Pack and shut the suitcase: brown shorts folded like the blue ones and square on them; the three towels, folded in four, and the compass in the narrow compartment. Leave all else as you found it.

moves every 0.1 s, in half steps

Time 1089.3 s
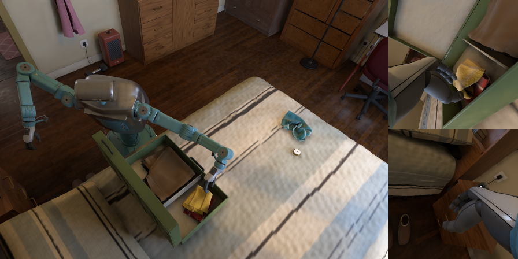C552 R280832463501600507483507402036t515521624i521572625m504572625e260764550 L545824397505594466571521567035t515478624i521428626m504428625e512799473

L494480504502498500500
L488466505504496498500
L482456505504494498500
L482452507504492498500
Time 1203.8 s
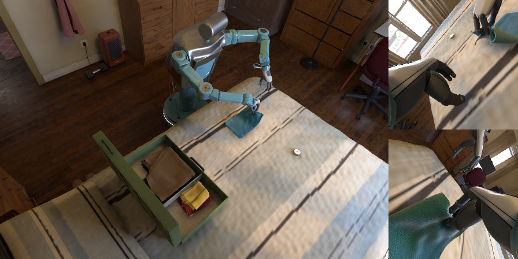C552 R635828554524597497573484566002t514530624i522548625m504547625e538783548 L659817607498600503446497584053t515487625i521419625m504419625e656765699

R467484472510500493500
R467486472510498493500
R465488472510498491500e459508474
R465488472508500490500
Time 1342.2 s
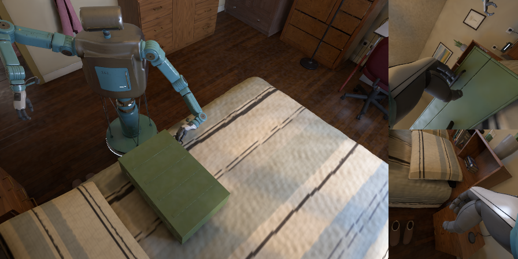C552 R298763466499600507501507400036t515521624i521572625m504572625e263697549 L499824477456555429542582538027t515474624i521432625m504431625e495786567

hold
hold
hold
L500498502
hold
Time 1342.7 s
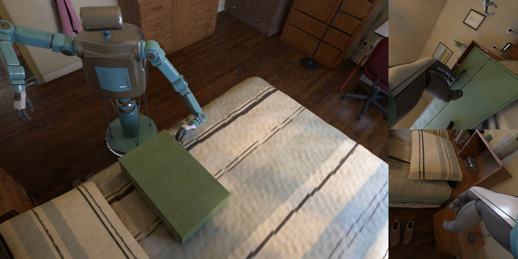C552 R298763466499600507501507400036t515521624i521572625m504572625e263697549 L499824477456555429542582538026t515473624i521433626m504433626e495786568

hold
L502498500
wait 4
L500498502
L502494504
L504492506
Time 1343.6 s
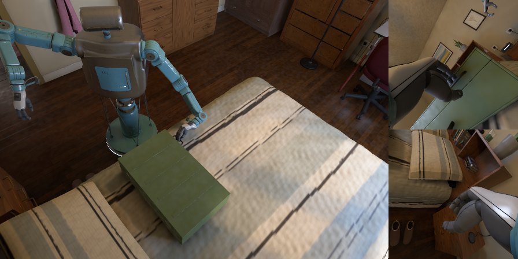C552 R298763466499600507501507400036t515521624i521572625m504572625e263697549 L499823478456555429542582538026t515473624i521433626m504433626e496786569

L506492506
L504494508
L504492508
L504492506
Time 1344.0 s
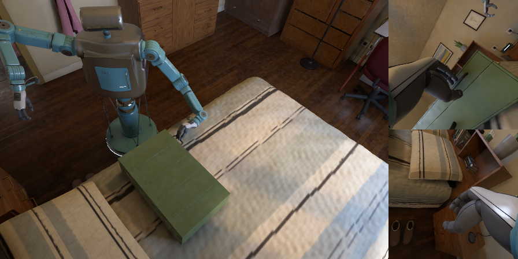C552 R298763466499600507501507400036t515521624i521572625m504572625e263697549 L500822479456555429542582538026t515473624i521433626m504433626e496785571

L506492506
L506492508
L504490508
L504492506
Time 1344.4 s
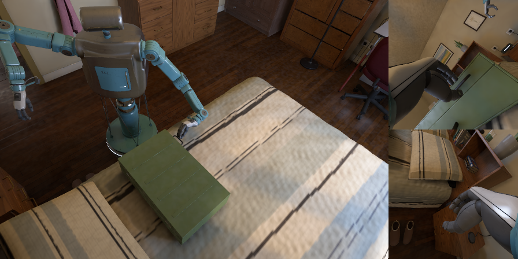C552 R298763466499600507501507400036t515521624i521572625m504572625e263697549 L501820481456555429542582538026t515473624i521433626m504433626e497785573

L504492506
L504492506
L504494506
L504496504
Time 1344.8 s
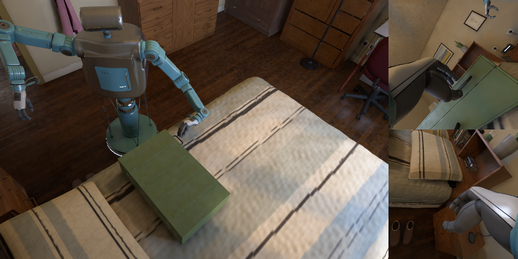C552 R298763466499600507501507400036t515521624i521572625m504572625e263697549 L502818482456555429542582538026t515473624i521433626m504433626e497784574

hold
hold
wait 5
L506494508t500503500i500497500m500497500
L511486519t500509500i500491500m500491500
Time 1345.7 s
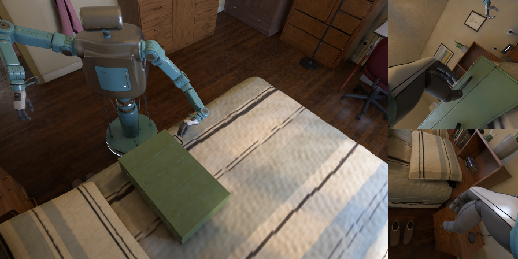C552 R298764466499600507501507400036t515521624i521572625m504572625e263697549 L502818483456555429542582538027t515474624i521432626m504432626e498784575

L517478529t500514500i500486500m500486500
L520472533t500517500i500483500m500484500
L518468533504498500500t500518500i500483500m500483500
L516464533508494498500t500518500i500483499m500482499e500488548
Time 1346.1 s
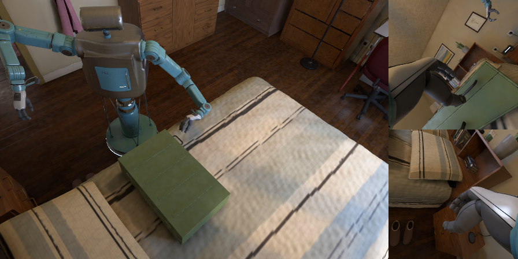C552 R298763466499600507501507400036t515521624i521572625m504572625e263697550 L506813488456556429542582539058t515489624i521416626m504417626e499781582

L514460531510490496500t500518499i500483499m500482499
L513458531512488495500t500514499i500487499m500485500
L511456531514488495500t500509499i500493499
L511456531514486495500i500498499
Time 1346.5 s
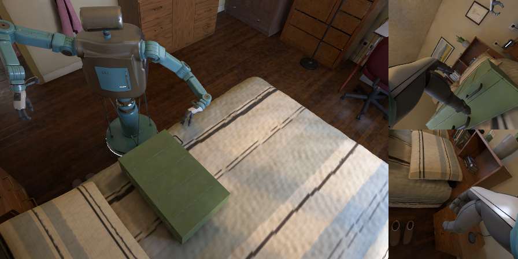C552 R298763466499600507501507400036t515521624i521572625m504572625e263697550 L509804496464564432541576550096t515511623i521396625m504394626e499776594

L511458529514486495500
L511458529514488495500
L511456529514488495500
L511456529514486495500e506450546
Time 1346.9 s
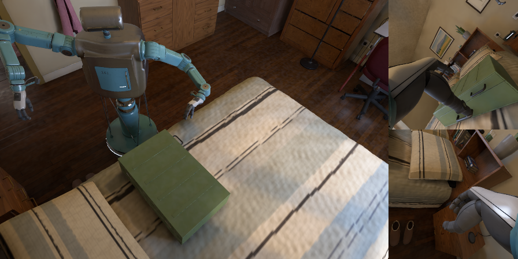C552 R298763466499600507501507400036t515521624i521572625m504572625e263697550 L512795502474573437539568562096t515512623i521399626m504393626e500768606

L511458529514486495500
L511458529514488495500e498458538
L511458529514488495500e492470532
L511458527514488495500e491476528
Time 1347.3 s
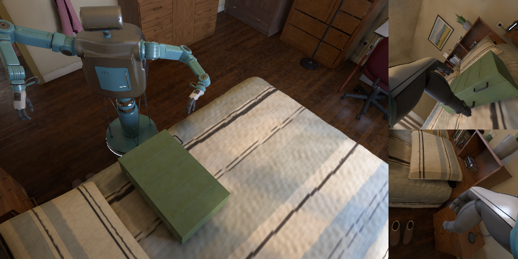C552 R298763466499600506501506400036t515521624i521572625m504572625e263697549 L515786509483581443535559573096t515512623i521399626m504393626e500759614

L509466522512490497500e491482522
L507474516508492498500e493486516
L504486510504496498500e496492510
hold
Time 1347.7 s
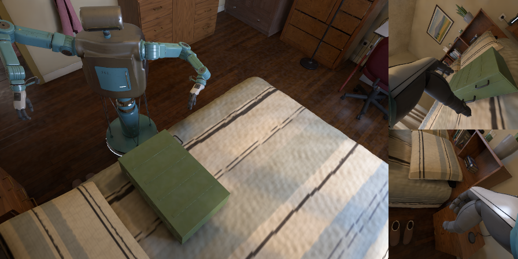C552 R298763466499600507501507400036t515521624i521572625m504572625e263697549 L516780513488585448532553579096t515512623i521399626m504393626e498755618

L500500500500500500500
hold
hold
hold
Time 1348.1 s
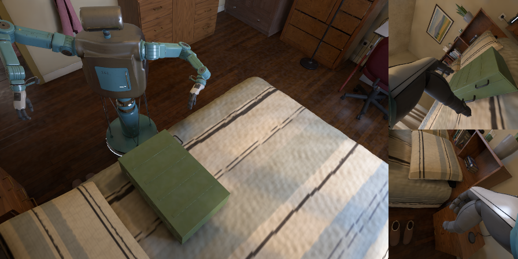C552 R298763466499600507501507400036t515521624i521572625m504572625e263697549 L516780513488585448531553579096t515512623i521399626m504393626e498755618

hold
hold
hold
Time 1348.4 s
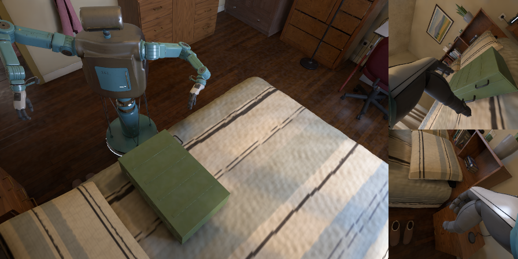C552 R298763466499600507501507400036t515521624i521572625m504572625e263697549 L516780513488585448531553579096t515512623i521399626m504393626e498755618

hold
hold
hold
hold
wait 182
done
